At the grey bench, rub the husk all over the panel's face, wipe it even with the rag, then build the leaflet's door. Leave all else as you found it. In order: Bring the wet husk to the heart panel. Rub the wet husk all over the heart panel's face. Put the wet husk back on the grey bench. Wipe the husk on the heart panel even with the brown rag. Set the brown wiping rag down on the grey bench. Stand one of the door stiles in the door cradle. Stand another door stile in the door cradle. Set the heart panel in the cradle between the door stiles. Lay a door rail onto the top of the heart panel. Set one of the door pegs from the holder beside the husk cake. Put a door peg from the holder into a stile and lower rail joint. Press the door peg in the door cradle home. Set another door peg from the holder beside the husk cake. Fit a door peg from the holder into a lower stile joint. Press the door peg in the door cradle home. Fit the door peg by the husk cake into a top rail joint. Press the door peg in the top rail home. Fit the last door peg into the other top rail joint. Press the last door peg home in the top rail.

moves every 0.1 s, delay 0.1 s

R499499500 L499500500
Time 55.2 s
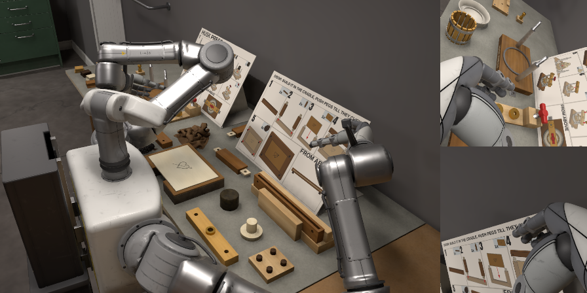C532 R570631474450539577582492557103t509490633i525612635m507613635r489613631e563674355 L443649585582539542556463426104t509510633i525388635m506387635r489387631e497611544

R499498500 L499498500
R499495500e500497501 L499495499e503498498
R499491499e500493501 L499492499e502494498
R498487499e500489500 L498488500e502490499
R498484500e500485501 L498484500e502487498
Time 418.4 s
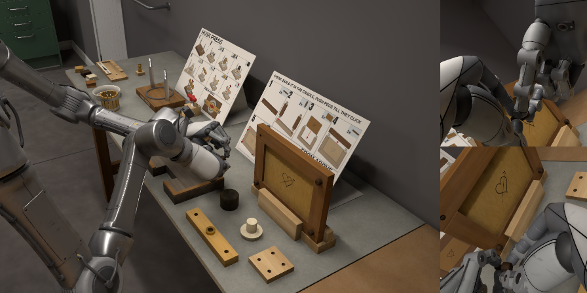C532 R501657480527551581574543448002t516537634i517563636m507548568r489546560e435666385 L505657485569558457454581537002t518462622i519436624m507452570r489455562e378649548

Rt501513496 Lm500501508r500501506
Rt500513496 Lr500501505
Rt500513496 Lr500501504
Rt500513496 Lm500500502
Rt500513496
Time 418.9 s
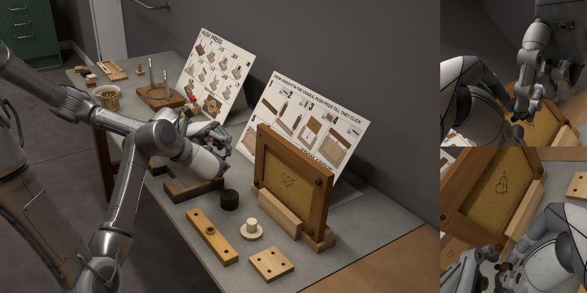C532 R501657480527551581574543448002t516537634i517563636m507549568r489547560e435666385 L505657484569558457454581537009t517467622i518431624m507454578r489457571e378649548

Rt500513496 Lm500499502
Rt500513496
Rt500513496
Rt500513496 L499498501
Rt500513496 L503497507
Rt500513496 L506495514
Rt500513496 L500490519
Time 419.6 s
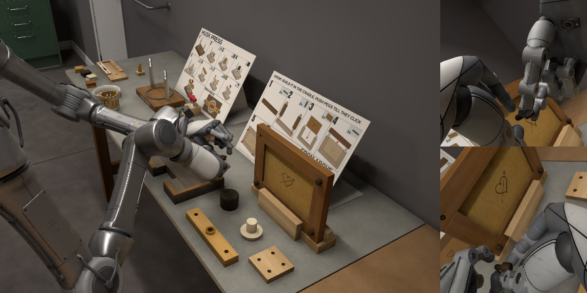C532 R501656480527551581574543448002t516537634i517563636m507549568r489547560e435666385 L506656488569558457454581537009t517467622i518431624m507453580r489457571e379646550

Rt500513496 L493485523499501501500
Rt500513496 L499487532495504502500
Rt500513496 L511491543491507503500
Rt500513496 L519493552489509504500
R503497500500502500500t500513496 L522494555488510505500
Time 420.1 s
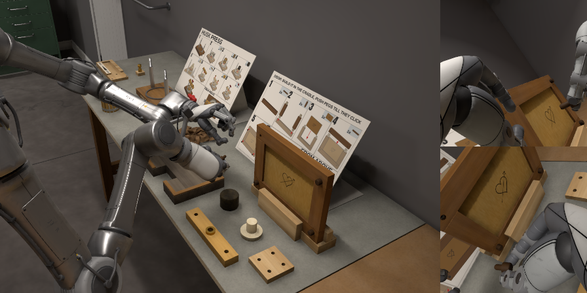C532 R500656480527551581574543448002t516537634i517563636m507549568r489547560e435666385 L509651506562555445454583531009t517467622i518431624m507453580r489457571e387623568

R516485504499512503500t500513496 L522493555488510505500
R530472510498522506500t500513496e528488560 L519493548489509504500
R535468514497525507500t500513496e534480567 L511495530494506503500
R533472515498522506500t500513496e531476559
R526482513499514503500t500513496 L498499498
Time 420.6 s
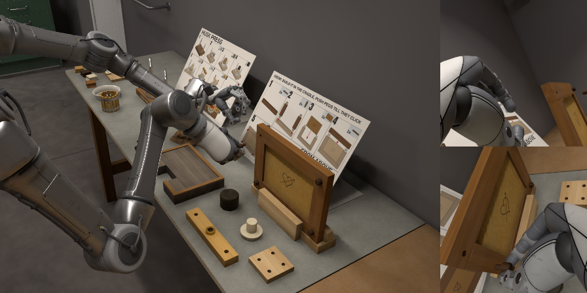C532 R516645485547557568549547427002t516537634i517563636m507549568r489547560e447659410 L517648527551549430452584524009t517467622i518431624m507453580r489457571e402610563

R518491509t500513496
R509497504t500513496
Rt500513496
Rt500513496
Rt500513496
